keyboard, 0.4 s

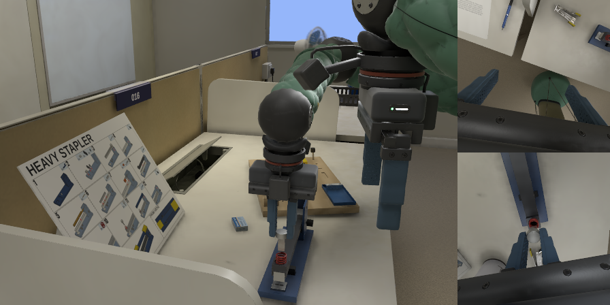R 93 366 710, 1 100 3, 96 0 -28, 20. L 165 190 454, 0 100 0, 16 0 99, 110. Camera 500, 0 30 95, 100 0 0

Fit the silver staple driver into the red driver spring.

R> d1 f1 w2 x20
